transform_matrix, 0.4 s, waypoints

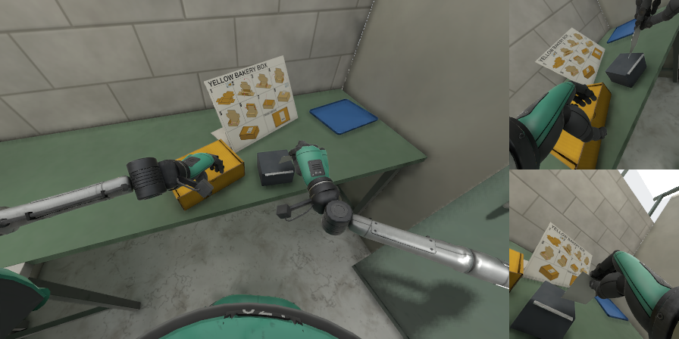R 495 -80 183, 77 19 -61, 59 14 79, 0, tips 13 46 122, 21 52 126, 1 56 125, -11 46 119, -27 47 109. L 426 149 136, 18 -14 -97, -95 25 -21, 60, tips 15 -9 124, 21 -84 125, 4 -85 125, -12 -85 122, -27 -84 111. Base. Head 4 46. Camera 105 6 568, 65 5 -76, 7 -100 0
right matrix: -0.233 0.592 0.771 0.495 0.972 0.141 0.186 -0.080 0.001 0.793 -0.609 0.183; gripper: 0.000; thumb: 0.013 0.046 0.122; index: 0.021 0.052 0.126; middle: 0.001 0.056 0.125; ring: -0.011 0.046 0.119; little: -0.027 0.047 0.109
left matrix: -0.274 -0.946 0.175 0.426 -0.958 0.252 -0.138 0.149 0.087 -0.206 -0.975 0.136; gripper: 0.060; thumb: 0.015 -0.009 0.124; index: 0.021 -0.084 0.125; middle: 0.004 -0.085 0.125; ring: -0.012 -0.085 0.122; little: -0.027 -0.084 0.111
base: 0.000 0.000 0.000
head: 0.071 0.802

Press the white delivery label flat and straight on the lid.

right matrix: -0.292 0.576 0.764 0.495 0.956 0.176 0.233 -0.067 0.000 0.799 -0.602 0.186; thumb: 0.022 0.080 0.101; index: 0.018 0.024 0.110; middle: 0.005 0.041 0.117
left matrix: -0.290 -0.941 0.172 0.430 -0.954 0.270 -0.133 0.168 0.079 -0.202 -0.976 0.137; middle: 0.004 -0.084 0.125; little: -0.028 -0.088 0.109
head: 0.069 0.802
